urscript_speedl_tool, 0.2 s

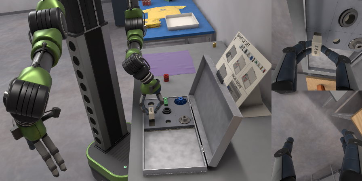R -320 493 491, 0 100 0, 74 0 -67, 126, tips 0 -75 146, 12 74 147, -12 74 147. L -11 685 911, -7 98 -20, 100 7 -2, 18, tips 0 17 144, 12 -18 146, -12 -18 146. Base. Camera 778, -6 53 85, 99 12 0

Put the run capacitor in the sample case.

speedl(in_tool([-0.001, 0.002, 0.000, 0.00, 0.00, 0.00]), a=5) # right
rq_move(0) # right
set_thumb([0.000, 0.000, 0.000]) # right
set_index([0.000, 0.000, 0.000]) # right
set_middle([0.000, 0.000, 0.000]) # right
speedl(in_tool([0.002, -0.003, 0.047, 0.00, 0.00, 0.00]), a=5) # left
rq_move(250) # left
set_thumb([0.000, 0.000, 0.000]) # left
set_index([0.000, 0.000, 0.000]) # left
set_middle([0.000, 0.000, 0.000]) # left
set_base([0.000, 0.000, 0.00])
